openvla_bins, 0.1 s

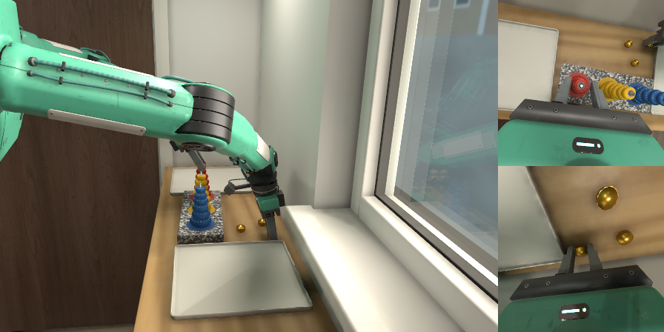R 61 180 1097, 16 93 32, -14 -30 94, 25. L -148 -6 1266, 48 82 31, 10 30 -95, 38. Base. Camera 516, 2 -95 -30

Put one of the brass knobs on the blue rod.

127 121 126 128 128 128 39 127 120 126 128 126 128 88 128 128 128
